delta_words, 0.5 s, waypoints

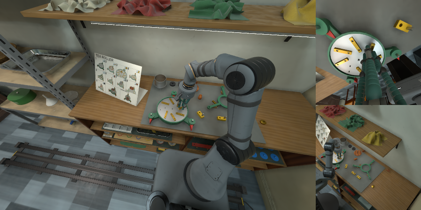R 168 604 431, 0 100 0, 100 0 -8, 19. Base. Camera 675, 0 81 59, 100 0 0

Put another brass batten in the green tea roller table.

R down 10 close 10 B500500500
